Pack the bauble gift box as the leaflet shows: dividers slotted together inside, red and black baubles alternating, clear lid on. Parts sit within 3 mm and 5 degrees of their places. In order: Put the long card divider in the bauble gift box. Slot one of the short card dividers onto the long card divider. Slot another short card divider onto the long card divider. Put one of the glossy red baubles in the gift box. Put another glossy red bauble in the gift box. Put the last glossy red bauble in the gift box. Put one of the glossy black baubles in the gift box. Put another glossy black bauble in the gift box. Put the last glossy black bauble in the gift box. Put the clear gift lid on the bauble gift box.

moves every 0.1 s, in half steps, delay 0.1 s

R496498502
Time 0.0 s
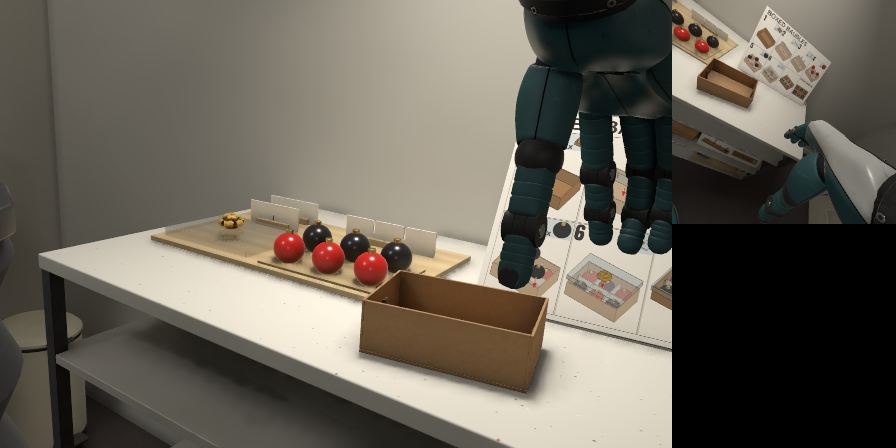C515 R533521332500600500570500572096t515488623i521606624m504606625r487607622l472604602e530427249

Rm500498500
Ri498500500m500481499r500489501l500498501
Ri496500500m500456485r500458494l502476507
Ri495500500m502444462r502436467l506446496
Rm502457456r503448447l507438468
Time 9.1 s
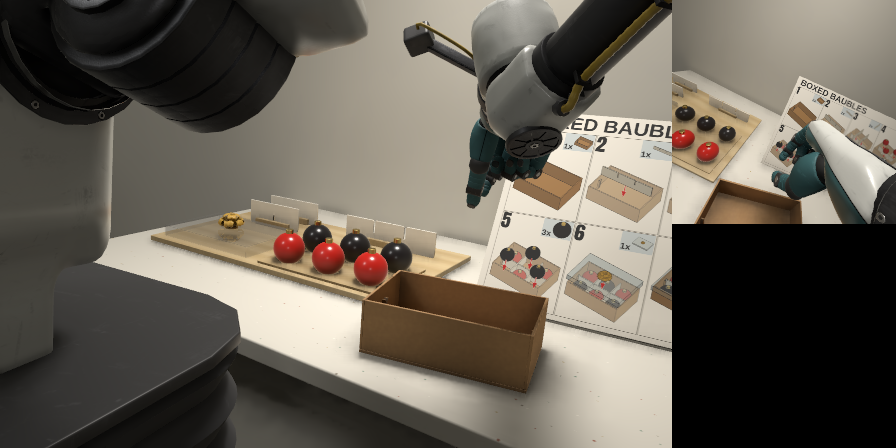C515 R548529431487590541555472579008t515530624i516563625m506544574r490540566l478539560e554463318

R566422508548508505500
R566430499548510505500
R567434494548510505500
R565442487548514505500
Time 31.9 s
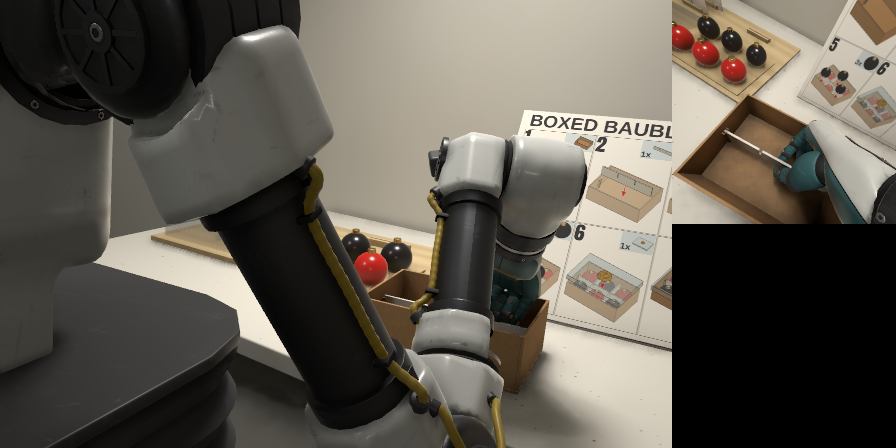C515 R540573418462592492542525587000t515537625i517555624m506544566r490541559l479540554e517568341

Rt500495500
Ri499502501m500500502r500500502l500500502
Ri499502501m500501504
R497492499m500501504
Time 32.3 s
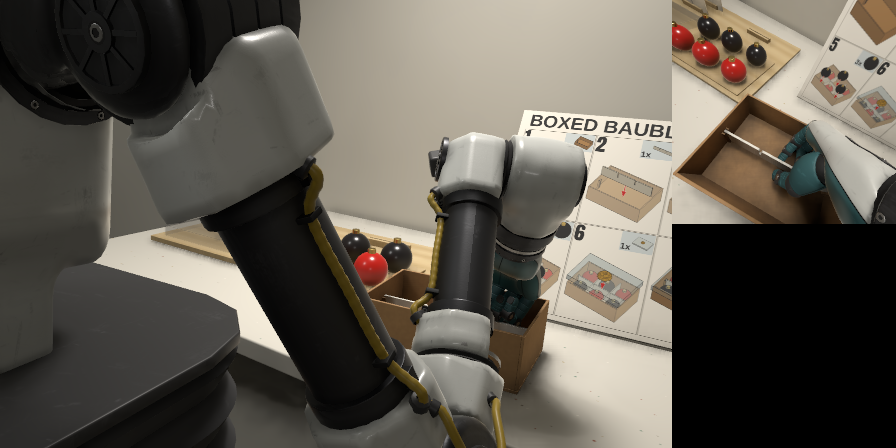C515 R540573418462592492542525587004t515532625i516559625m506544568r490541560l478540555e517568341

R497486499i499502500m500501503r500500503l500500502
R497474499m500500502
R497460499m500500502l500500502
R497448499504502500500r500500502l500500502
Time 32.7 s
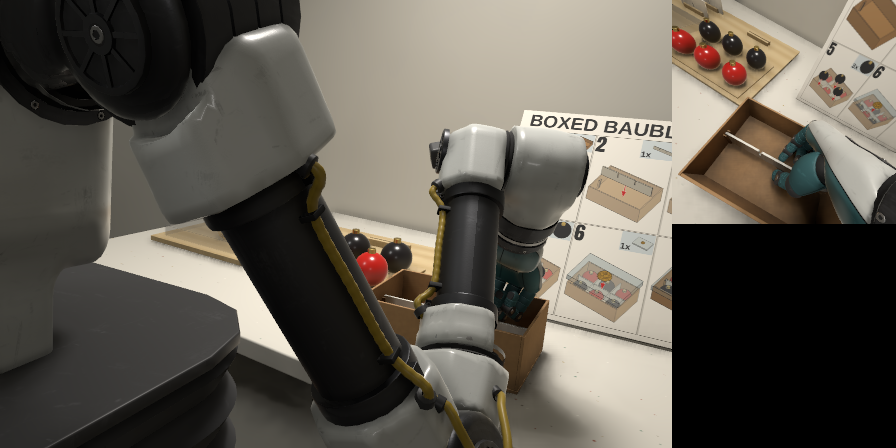C515 R540569418462592492542524587006t515532625i515561625m506545572r490541563l478540557e520566342

R497444499511504498500m500500502
R498446497518506498500r500500502
R499450494524508497500m500499501r500499501
R497460495525508498500m500499501r500499501l501499501
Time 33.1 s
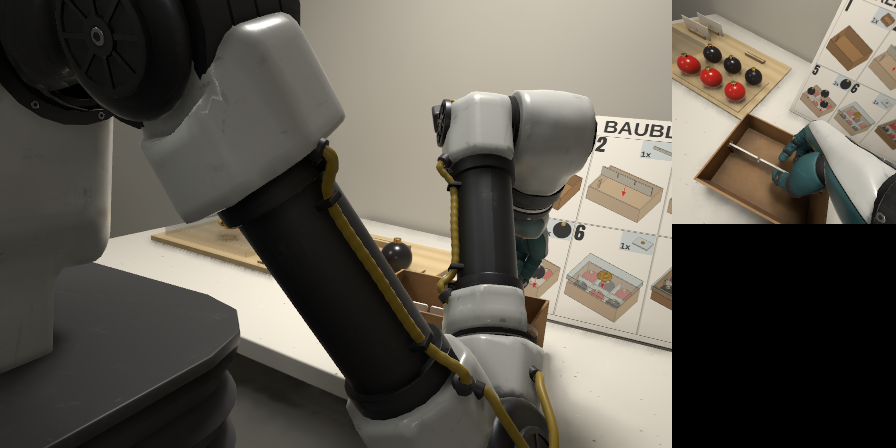C515 R540559417464593504546514588006t515532625i515561625m506545573r490541565l478540559e528561334

R493470497521506499500r500499501
R494480499513504499500
hold
hold
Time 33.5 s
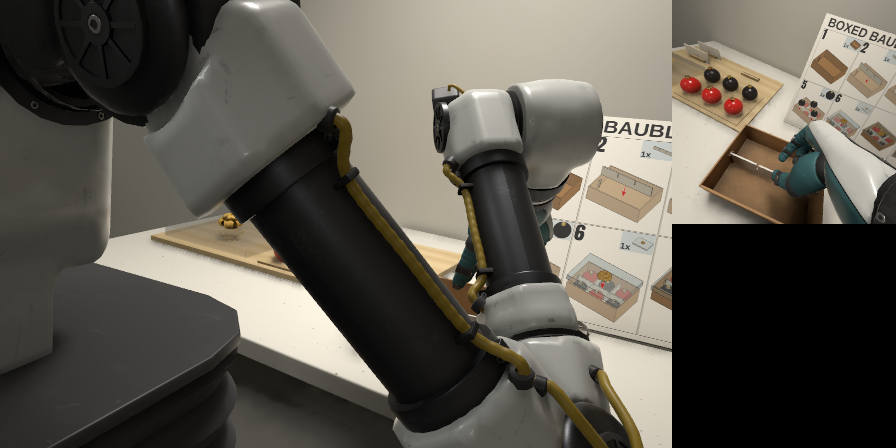C515 R540554417465593515549504587005t515532625i515561625m506544574r490540566l479539560e533557324

hold
hold
R498478504t500498500i500502500
R502458511
R511456533501502502500
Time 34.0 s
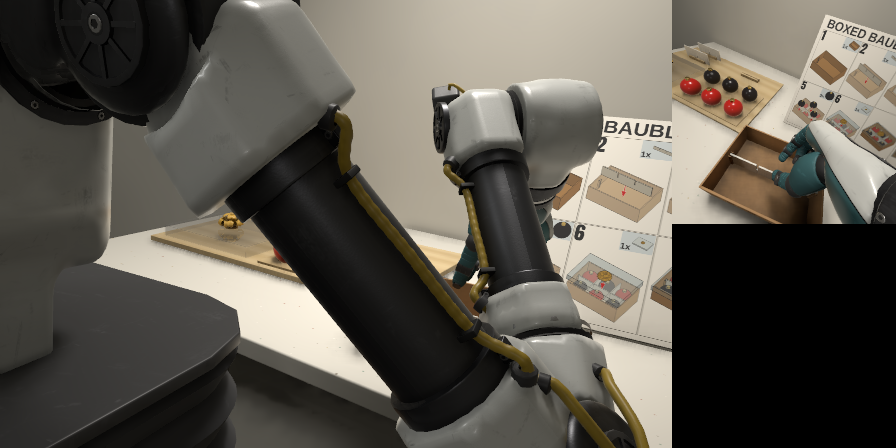C515 R540552418465593515549504587006t515531625i515562625m506544574r490540566l479539560e535556327

R521470556502502503500
R518484559
R514494545
R506498525502500499500
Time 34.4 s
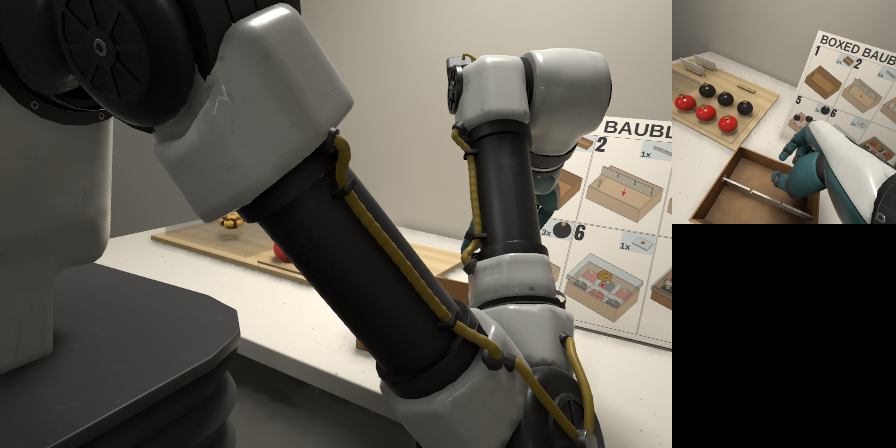C515 R544547428464592516549504587008t515530625i516563625m506544574r490540566l479539560e529559347

hold
hold
hold
R497496499
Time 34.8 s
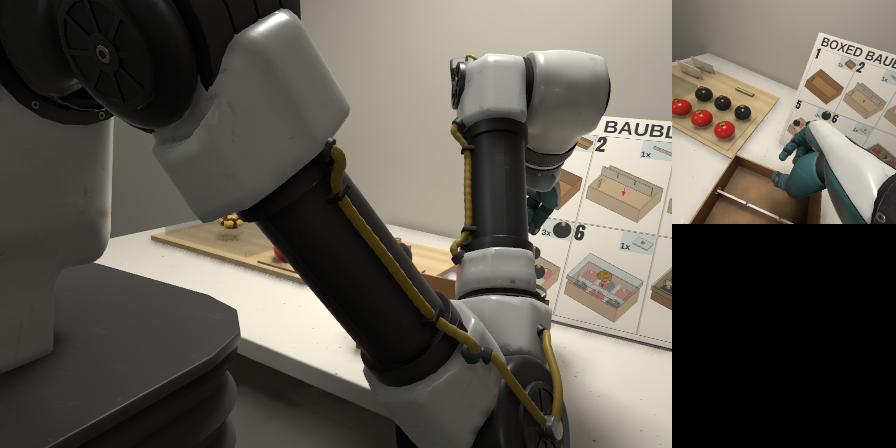C515 R545547429464592517549504587008t515530625i516563625m506544574r490540566l479539560e529560348

hold
hold
B500502500
B501507499
B501515498
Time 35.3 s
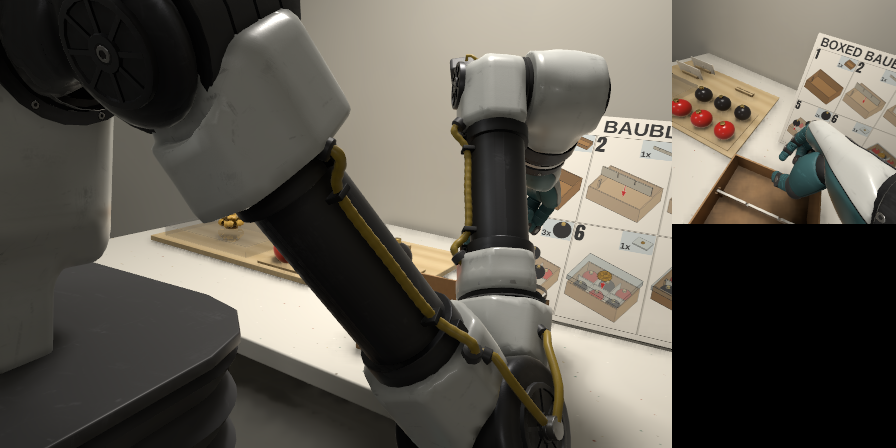C515 R545547430464592517549504587008t515530625i516563625m506544574r490540566l479539560e528560349

B502524496
B503533495
B504540494
B504546494
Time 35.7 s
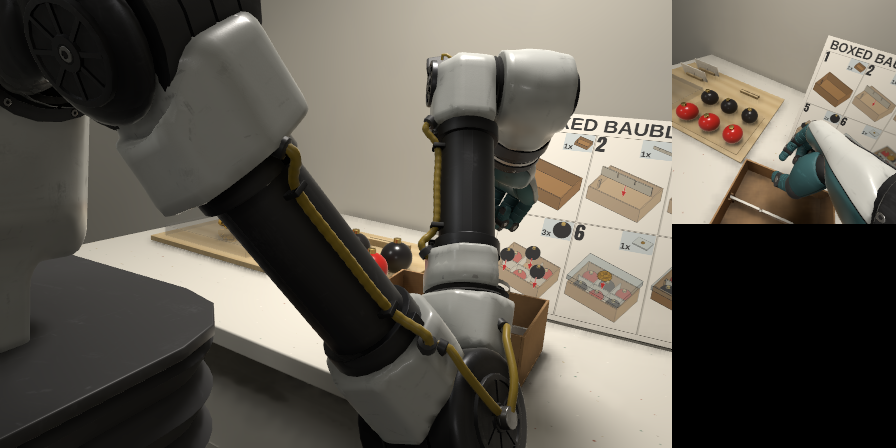C515 R536547435464592517550504586008t515530625i516563625m506544574r490540566l479539560e516560356

B504551493
B505558492
B506562491
B506566490
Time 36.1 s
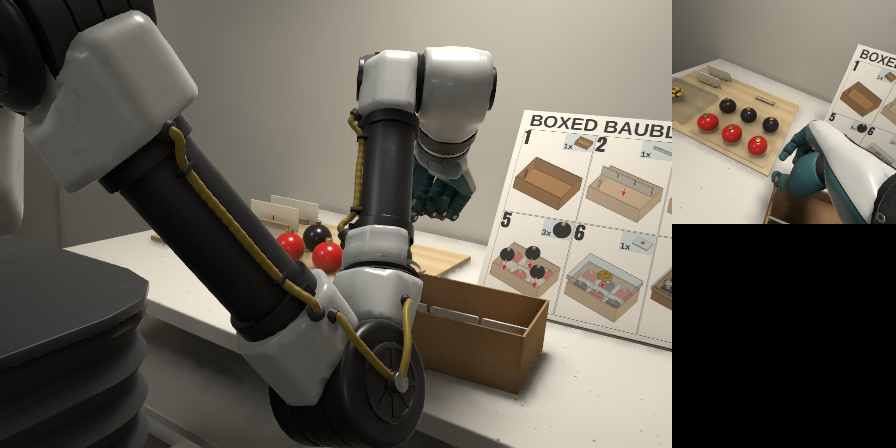C515 R519547445464592518552504585008t515530625i516563625m506544574r490540566l479539560e496560367

B506569490
B506570490
B507571490
B507571490
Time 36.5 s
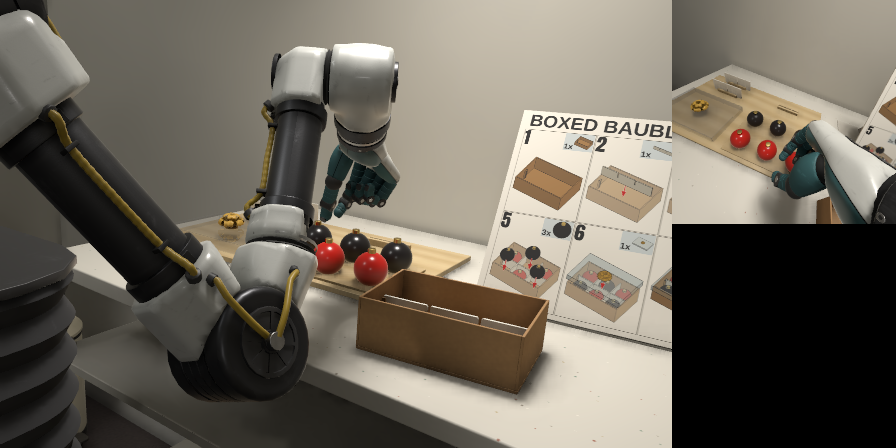C515 R497547460465592519555504583008t515530625i516563625m506544574r490540566l479539560e472560382

B506570490
B506567490
B506564491
B505560492
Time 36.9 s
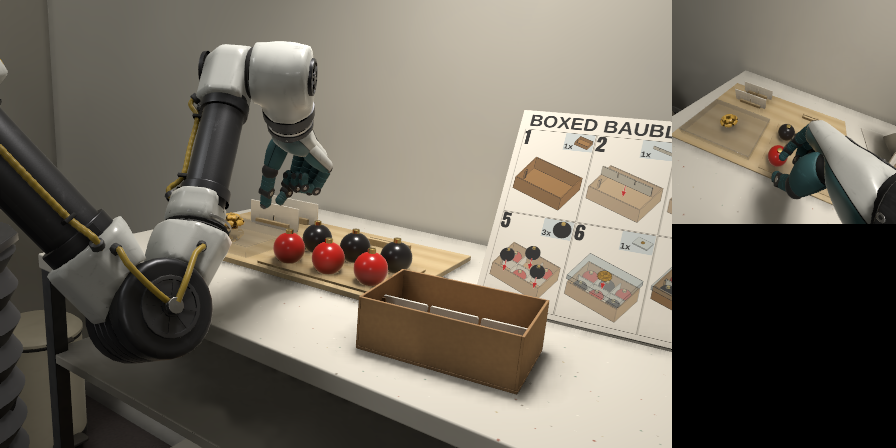C515 R475547476466592520557504582008t515530625i516563625m506544574r490540566l479539560e449560397

B505555492
B504549493
B504543494
B503536495
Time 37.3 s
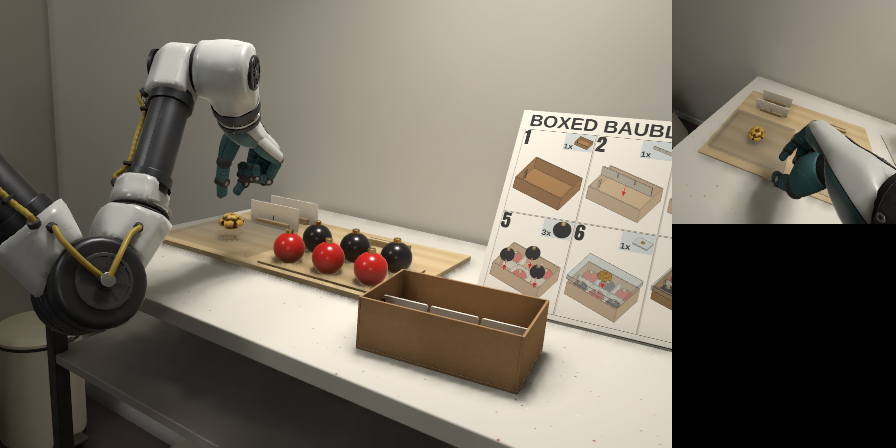C515 R459547488466592521559504581008t515530625i516563625m506544574r490540566l479539560e432559409

B502528496
B501520497
B501512498
hold
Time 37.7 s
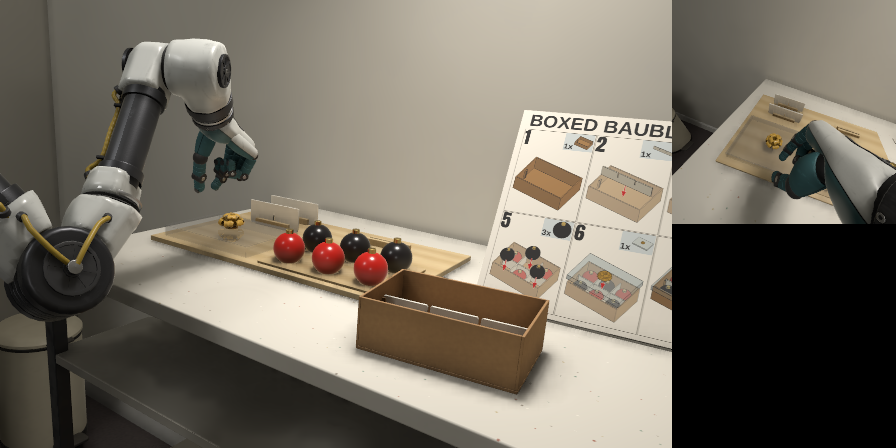C515 R451547494466592521560504580008t515530625i516563625m506544574r490540566l479539560e425559414

hold
hold
hold
hold
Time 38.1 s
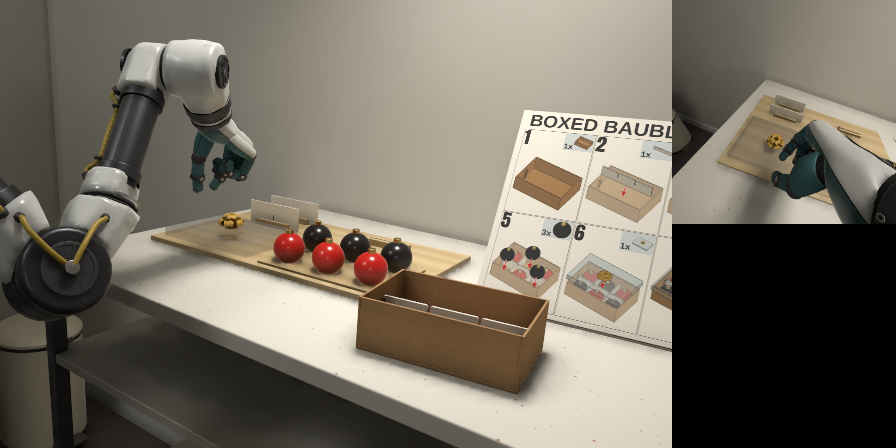C515 R452547494466592521560504580008t515530625i516563625m506544574r490540566l479539560e425560415

hold
hold
hold
hold
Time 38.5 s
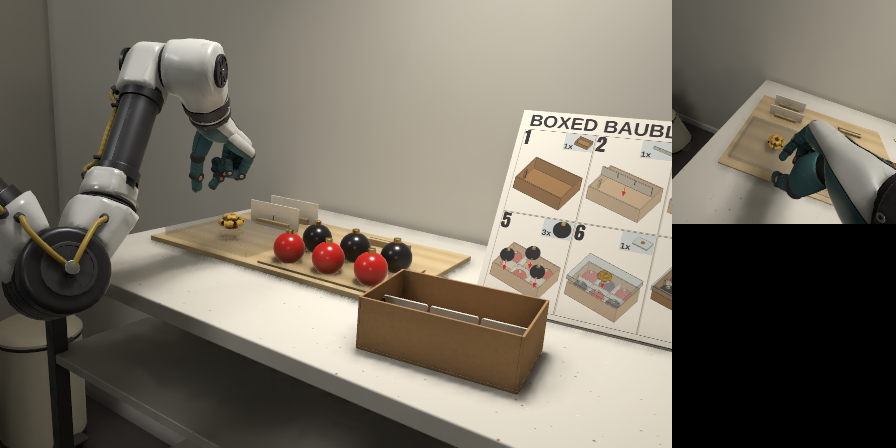C515 R451547494466592521560504580008t515530625i516563625m506544574r490540566l479539560e425560415

E488498
R496496501 E461496
E428493
E401491
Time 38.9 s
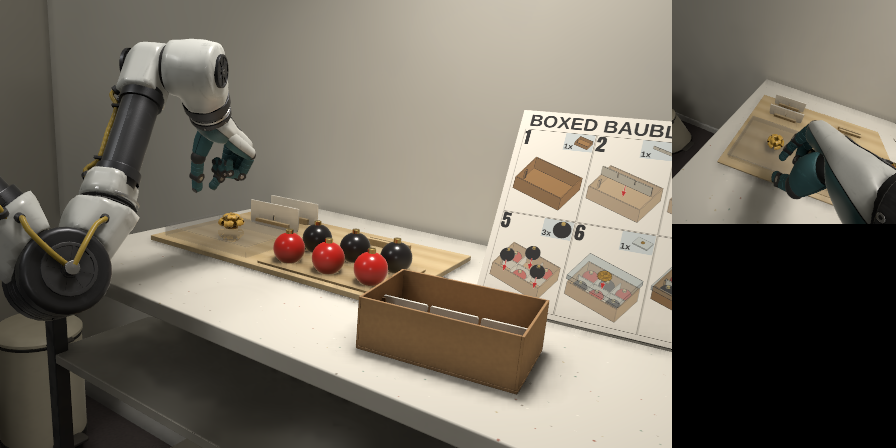C515 R451547494466592521560504580008t515530625i516563625m506544574r490540566l479539560e425560415

E391490
E400491
E428494
hold
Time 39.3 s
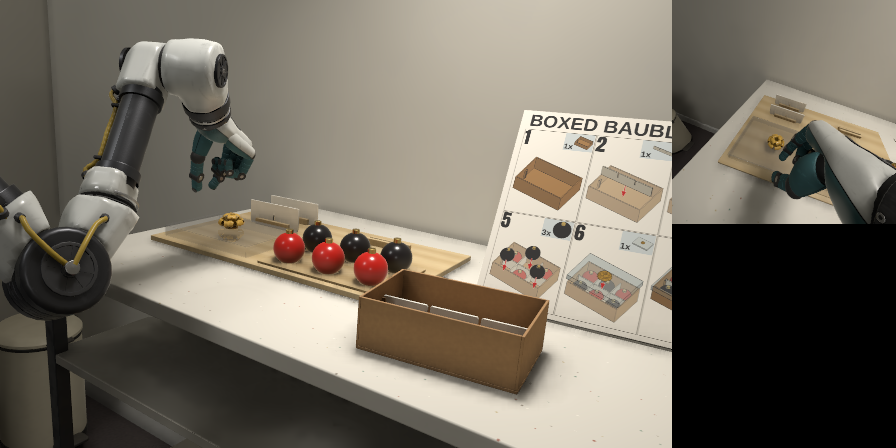C515 R451547494466592521560504580008t515530625i516563625m506544574r490540566l479539560e425560415

hold
hold
hold
hold
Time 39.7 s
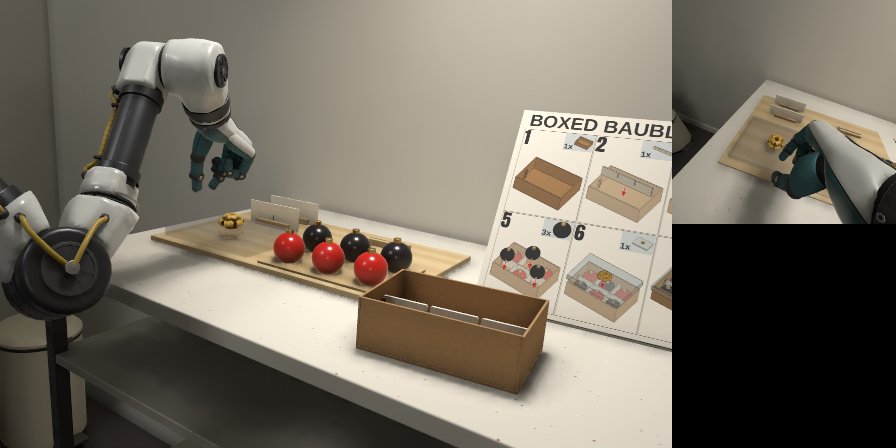C515 R451547494466592521560504580008t515530625i516563625m506544574r490540566l479539560e425560415

hold
R499496502
R508494517
R517490536502500501500
R530488558504502501500
R540486575504502501500
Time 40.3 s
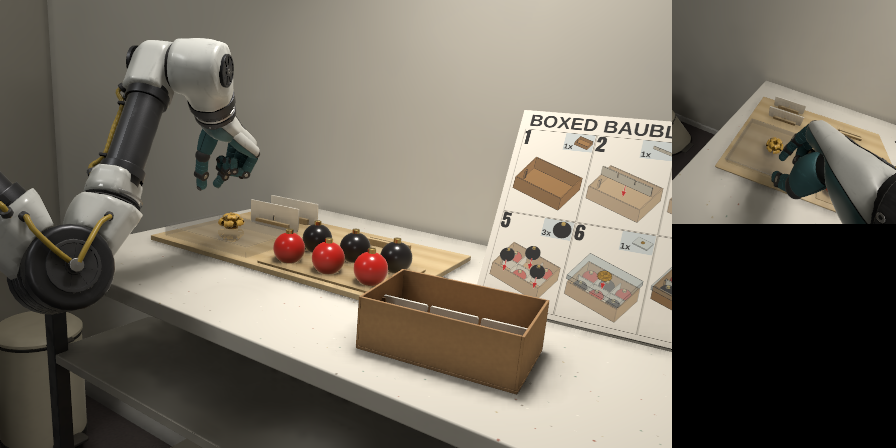C515 R454546499466591522560503580008t515530625i516563625m506544574r490540566l479539560e424559425

R546488585504502501500
R548490590504504501500
R552496591506504502500
R551500588506504502500
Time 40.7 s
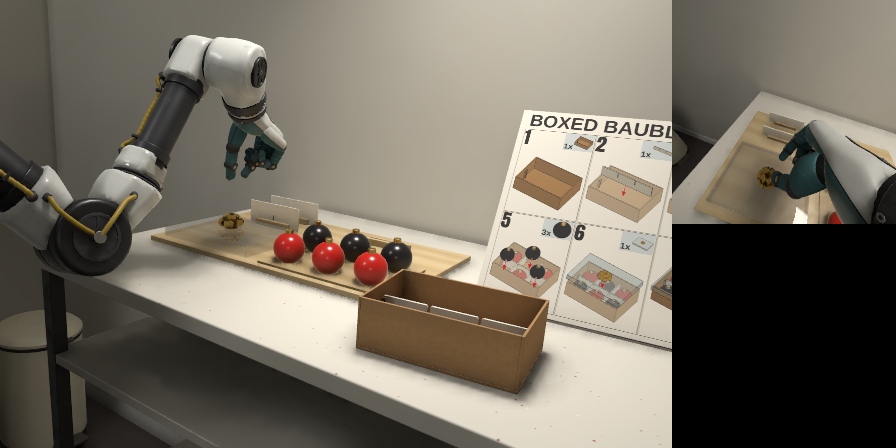C515 R464545516464590525561503579008t515530625i516563625m506544574r490540566l479539560e423551444

R551510588506504502500
R544520584
R528534566504504499500
R513542545
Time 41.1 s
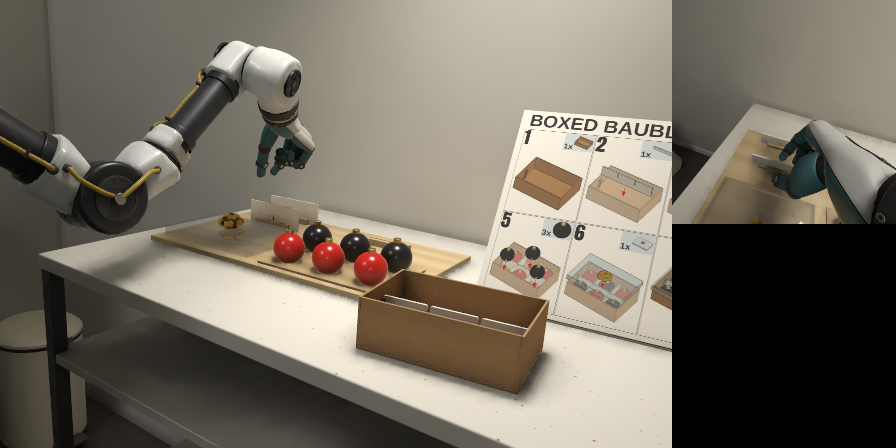C515 R474548534463589528562502578008t515530625i516563625m506544574r490540566l479539560e423542455

R500542523
R495530509
R495516503
hold
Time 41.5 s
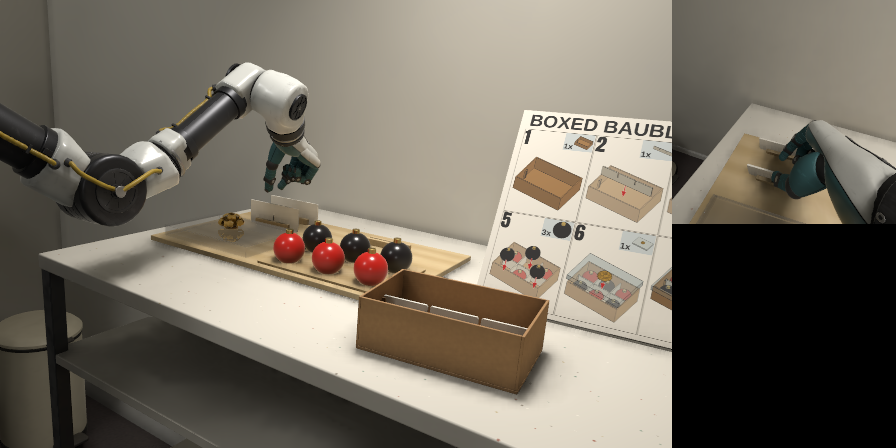C515 R475556538463588529563501577008t515530625i516563625m506544574r490540566l479539560e421544456

R498498499500500500500
hold
R496496499
hold
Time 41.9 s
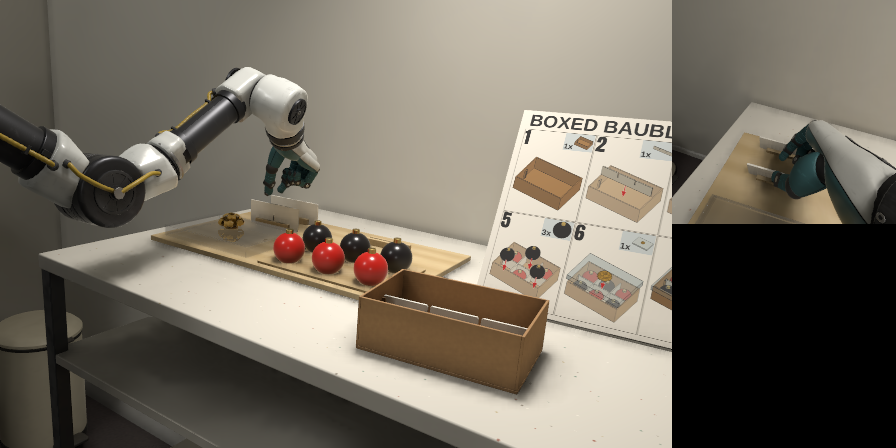C515 R475557539463588529563501577008t515530625i516563625m506544574r490540566l479539560e421544456

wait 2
R491510504
R483524508
R478532511
R483528510
